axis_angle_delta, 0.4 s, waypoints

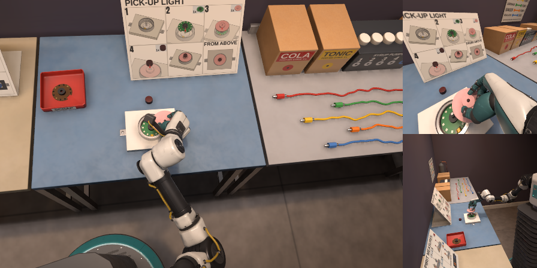R 490 -416 92, 50 26 -83, 46 -89 0, 17, tips 15 24 124, 15 69 125, 7 44 66, -10 41 59, -21 40 53. Base. Camera 82 -281 1075, 31 -22 -92, -32 -94 12

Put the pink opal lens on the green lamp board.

position: 1.0 4.4 0.2; rotation: 0.01 0.00 1.00 7.0; gripper: 0.2; thumb: 0.1 0.5 -0.1; index: 0.1 -0.5 -0.1; middle: 0.0 0.0 0.0; ring: 0.0 0.1 -0.1; little: 0.0 -0.1 0.1
base: 0.0 0.0 0.0
